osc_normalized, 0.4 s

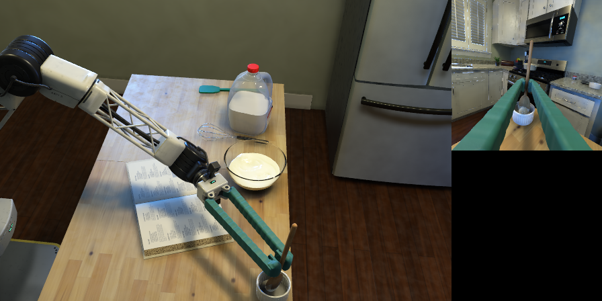R 1204 -323 136, 67 -74 -9, -74 -67 -1, 9. Camera 1120 -1105 1128, -6 77 -64, 99 10 3

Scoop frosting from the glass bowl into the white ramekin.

[0.045, -0.071, -0.001, -0.021, -0.018, -0.001, 1.00]
